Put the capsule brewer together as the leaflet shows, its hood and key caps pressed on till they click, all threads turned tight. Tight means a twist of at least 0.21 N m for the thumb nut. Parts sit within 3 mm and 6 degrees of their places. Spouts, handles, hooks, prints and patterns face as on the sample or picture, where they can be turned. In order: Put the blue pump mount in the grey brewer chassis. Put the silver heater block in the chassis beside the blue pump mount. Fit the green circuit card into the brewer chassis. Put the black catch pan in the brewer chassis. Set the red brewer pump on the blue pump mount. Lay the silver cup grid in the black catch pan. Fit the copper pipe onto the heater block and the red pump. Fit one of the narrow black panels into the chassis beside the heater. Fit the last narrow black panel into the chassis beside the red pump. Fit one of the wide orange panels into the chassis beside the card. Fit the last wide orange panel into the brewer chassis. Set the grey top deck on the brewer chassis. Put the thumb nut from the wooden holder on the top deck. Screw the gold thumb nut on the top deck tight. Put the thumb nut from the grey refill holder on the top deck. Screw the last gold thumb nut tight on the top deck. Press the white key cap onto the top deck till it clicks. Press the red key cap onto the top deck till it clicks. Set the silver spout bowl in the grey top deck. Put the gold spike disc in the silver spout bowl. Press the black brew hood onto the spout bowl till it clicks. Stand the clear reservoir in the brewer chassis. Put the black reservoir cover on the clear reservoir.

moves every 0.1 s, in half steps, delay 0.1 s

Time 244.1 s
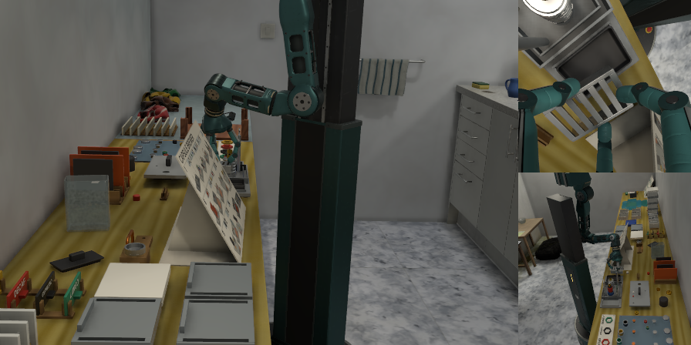C516 R480624731520598498547488413054t500459652i521512649m464521652e539568695

R525532519504492499500
R511526507
R503514501
hold
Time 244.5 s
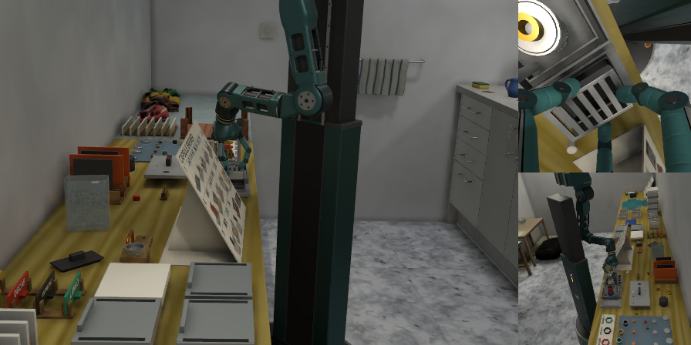C516 R486630736521598501553489416054t500459652i521512649m464521652e542566690

R500500500
hold
R500500500
R498506501498498501500
R499512503
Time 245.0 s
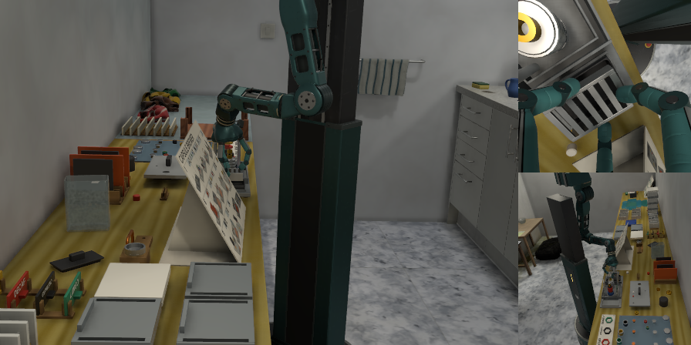C516 R487631736521598501553490416054t500459652i521512649m464521652e542566690

R499510503
hold
hold
hold
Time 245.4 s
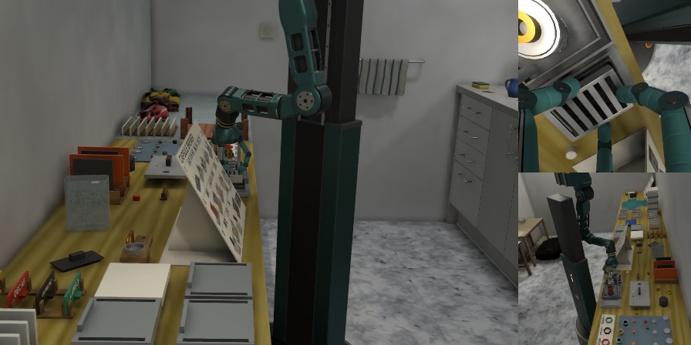C516 R486632737520598500554489416054t500459652i521512649m464521652e542566690

R499502498
R499506498499500503500
R499510498
R500512500
hold
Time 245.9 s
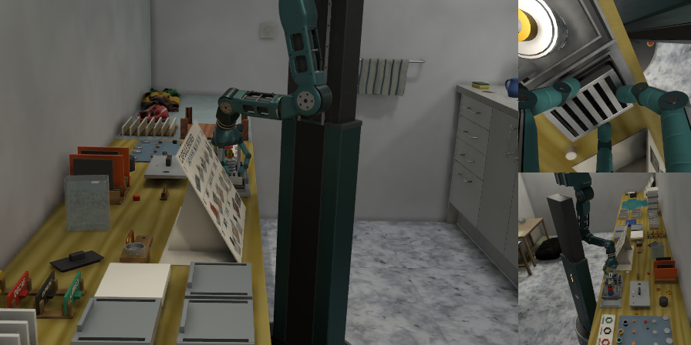C516 R486634736519598500554489416054t500459652i521512649m464521652e542566690

hold
R500500500
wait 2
R500506500
R500512500
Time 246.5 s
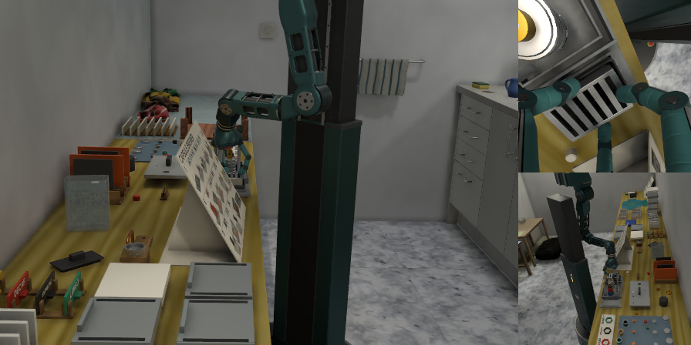C516 R486635736519598500554489416054t500459652i521512649m464521652e542566690

R500514500
R500514500
hold
R500504500
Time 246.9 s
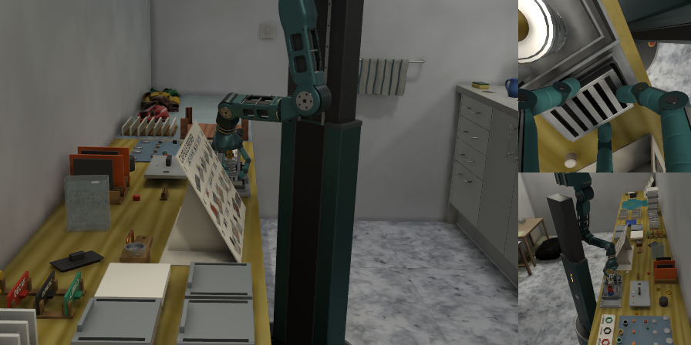C516 R486638736519598500554489417054t500459652i521512649m464521652e541566690

hold
hold
R500502500
R500500500
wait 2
Rt500506499m508495499
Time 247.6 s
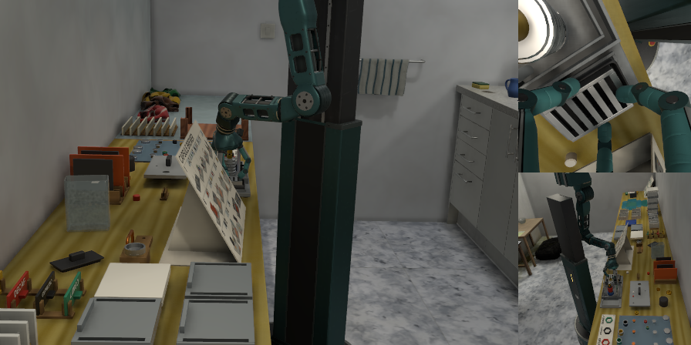C516 R486638736519598500554489416054t500459652i521512649m464521652e541567690

Rt500499500m501500500
Ri501501500m499500500
Rt500499500i502501500m498501500
Rt500499500i503502500m498501500
Rt500498500i503502500m497502500
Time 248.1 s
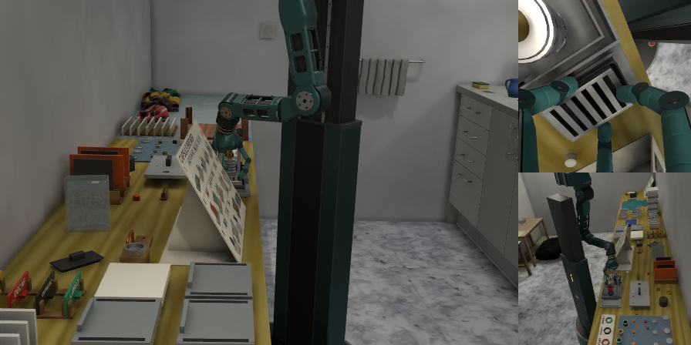C516 R486637737519598500554489416057t500457652i521512649m463521652e541566690

Rt500493499i512507502m493504500
Rt500494500i516509503m491505501
Rt500497500i514508503m495503500
Rt500500501i509505502m500500501
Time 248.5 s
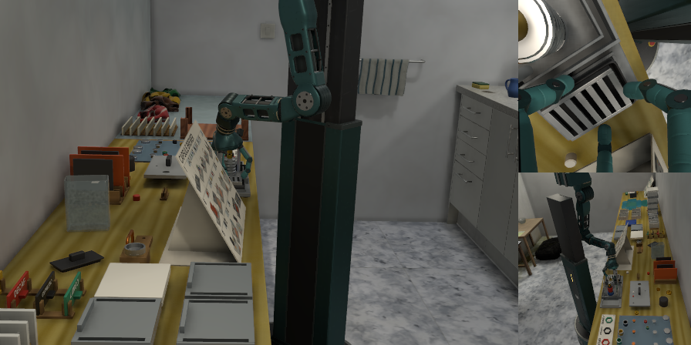C516 R486638736519598500554489416073t500452652i532518650m458524652e541566690

Rm503498500
hold
Ri501501500
Rt500499500
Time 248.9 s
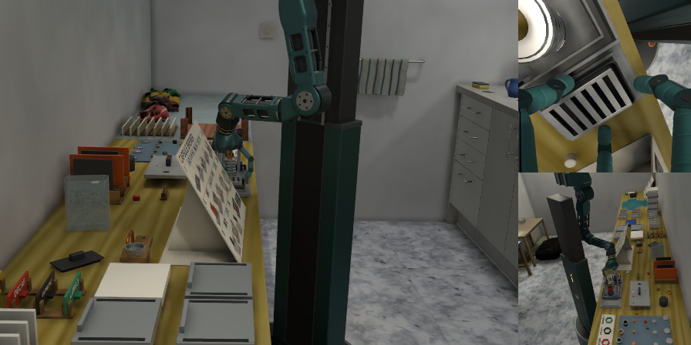C516 R486638736519598500554489416078t500452653i540523652m458524653e541566690

hold
R498490501
R497470499
R487458492501506502500t500500499
R472456484499512504500t500501500
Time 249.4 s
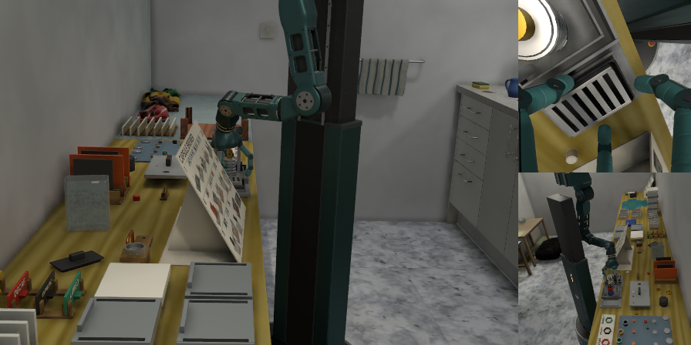C516 R486635736519598500554489416079t500452653i541524652m459524652e541566690

R452462473500522506500
R431470461499532509500
R415480451499540511500
R407486446499542509500
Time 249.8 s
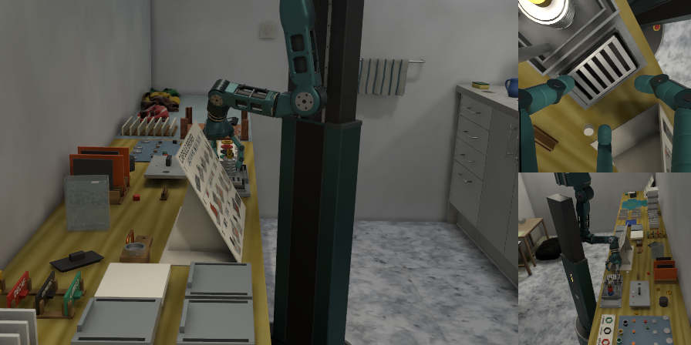C516 R476626731514599497541492409078t500452653i541524652m459524652e538568696

R406490442500544506500t500506500i495497500m505497500
R406492442499544504500t500511500i490494500m510494500
R408494441497546503500t500512500i490494500m510494500
R408496441497546503500t500513500i490494500m511494500
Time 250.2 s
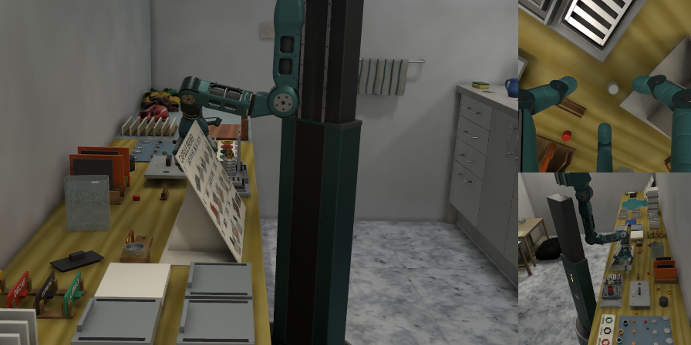C516 R456624718507600495510494401069t500458653i537521652m463522653e519570702

R409502439497546503500t500512500i490494500m511494500
R411508438496546501500t500502499i498499499m503498499
R416520434498550501500t500506498i492496498m507496498
R424532432500554500500t500503500i497498500m503498500
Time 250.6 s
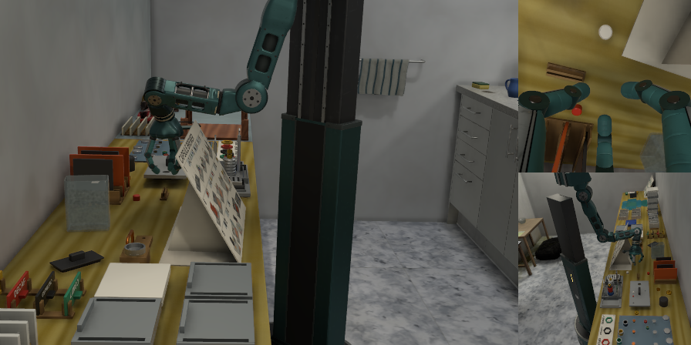C516 R436625705503600491476492403042t500472653i526515652m474515653e496566700

R440536431502558499500
R457530432502560499500t500499500
R474520433504560499500t500505498i493496498m507496498
R488510437503560497500t500502500i499499500m502499500
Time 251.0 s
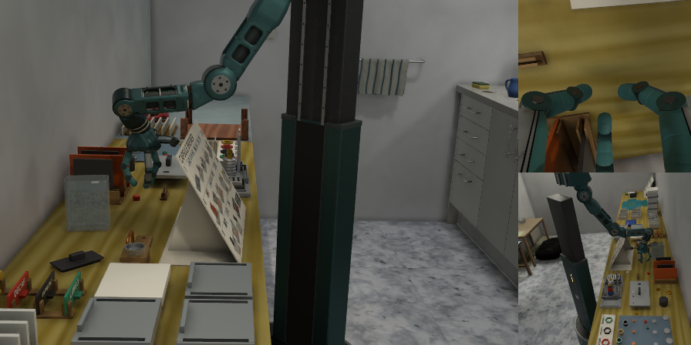C516 R422631690500600492438493422036t500474652i523513652m477513652e475556693

R499504437503562497500t500505499i495497498m505497498
R506502439504562499500t500498501i502501501m497502501
R510500440504562499500i502501501
R515498441502562499500t500497501m497502501
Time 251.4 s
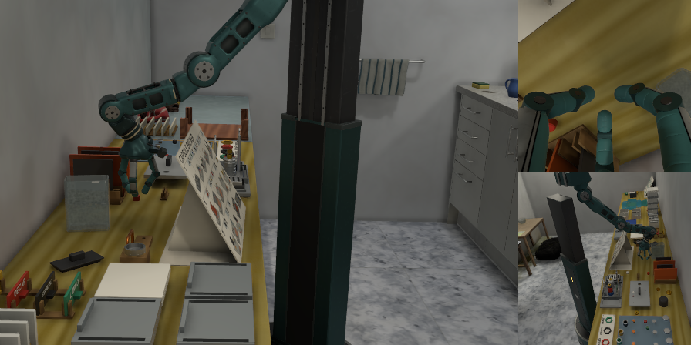C516 R421633676498600495410497456027t500478651i519511651m481511651e465548687

R517496442502560499500
R520496443502560499500
R515494443500562500500
R516494445500562500500
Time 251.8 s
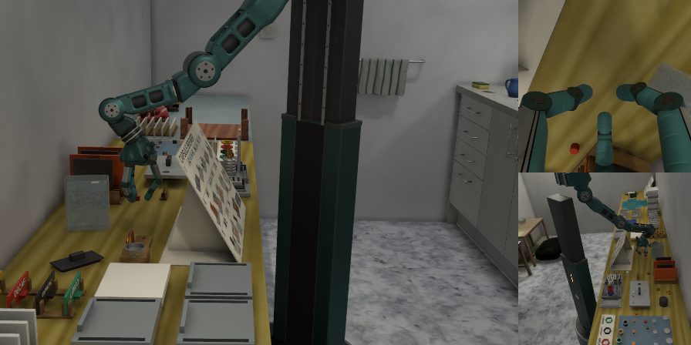C516 R425632663497600499400497500033t500475652i521512652m478513652e466548684

R514494445500562500500
R513494448500562500500
R507492449500560500500
R504492453500560500500
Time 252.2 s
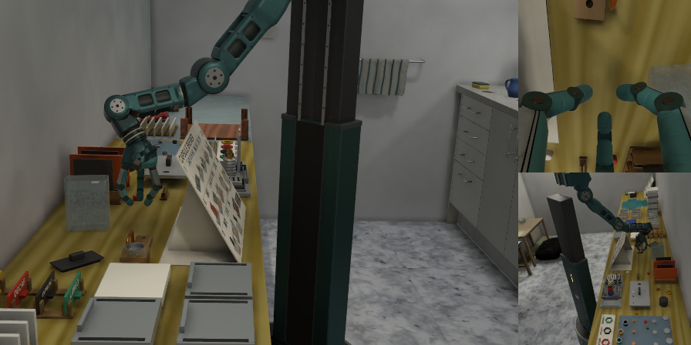C516 R428631652497600501411497545033t500475652i521512652m478513652e472552682

R498492454500562500500
R497492457499562498500
R497490457498560501500
R497492459498560501500
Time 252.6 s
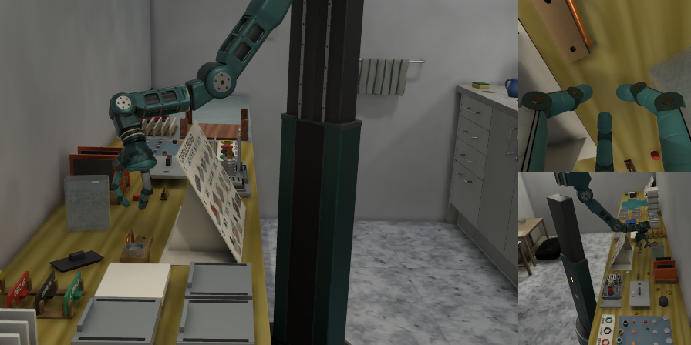C516 R428629641498600502440497580033t500475652i521512652m478513652e476554681

R497492459498562501500
R495490458500562500500
R495492459500560500500
R495494459498560501500
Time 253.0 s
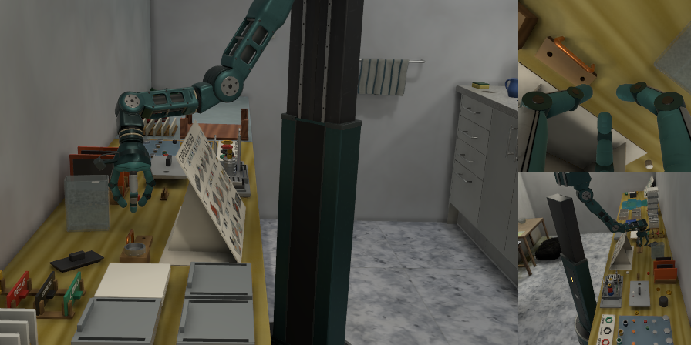C516 R427627632499600503481497598033t500475652i521512652m478513652e481557680

R497498459498560501500
R498502461498560501500
R500508466496554501500
R500520473496542501500
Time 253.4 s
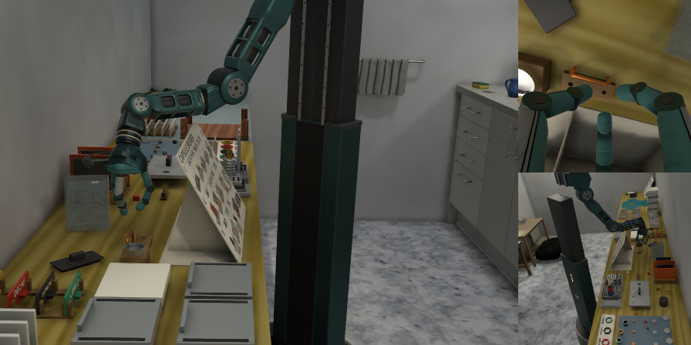C516 R426626623500600502526498597033t500475652i521512652m478513652e484557677

R501528483499530503500
R501530491501518502500
R503524497
R500510500498502501500
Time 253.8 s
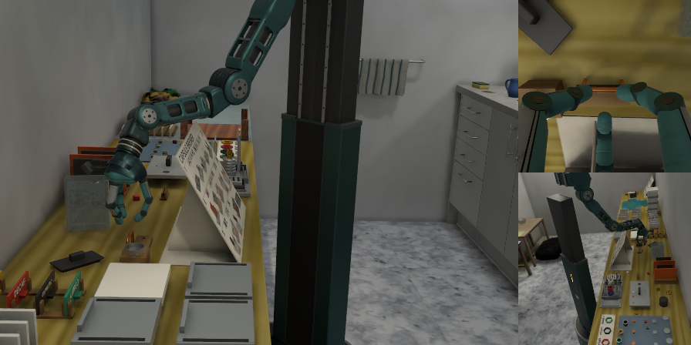C516 R426632619500600501548500588033t500475652i521512652m478513652e485557674

hold
hold
hold
R500516500502502499500
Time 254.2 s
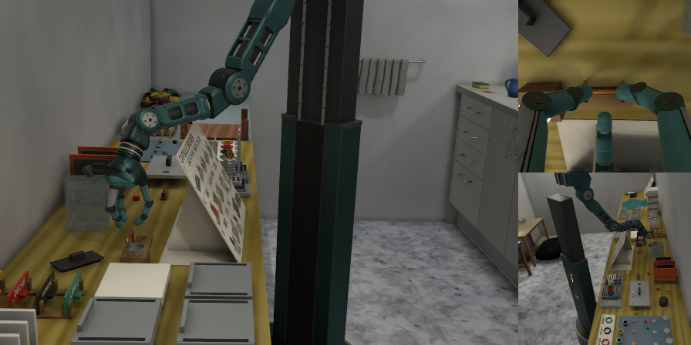C516 R426633619499600500549500587033t500475652i521512652m478513652e485557674

R497532499502504499500
R497538499
R500534500
R500522500
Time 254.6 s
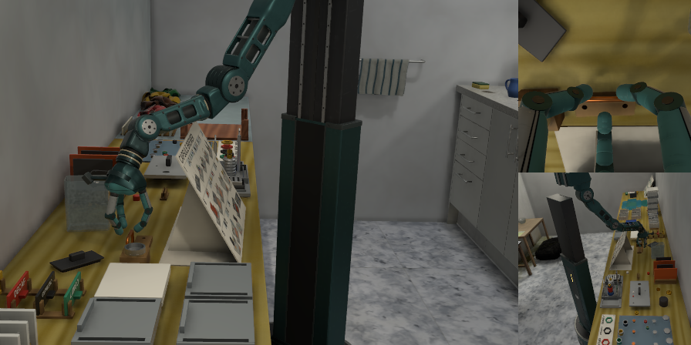C516 R426638619500600501550499586033t500475652i521512652m478513652e482555672

hold
hold
Rt500502500i498499500m502499500
Rt500505500i496498500m504498500
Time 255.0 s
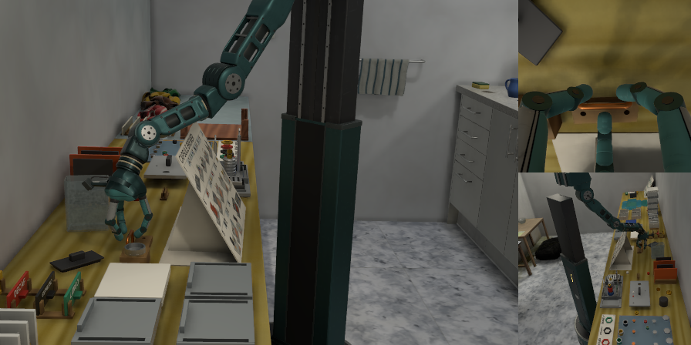C516 R426641619500600501550500586033t500475652i521512652m478513652e481554671

hold
Rt500505500i496498500m504498500
Rt500505500i496498500m504498500
Rt500505500i496498500m504498500
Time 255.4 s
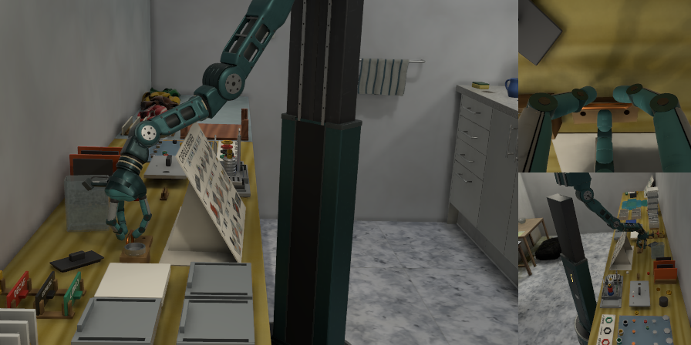C516 R426641619500600501550500586023t500481652i517510652m482510652e481554671

Rt500505500i496498500m504498500
Rt500505500i496498500m504498500
Rt500505500i496498500m504498500
Rt500505500i496497500m504497500
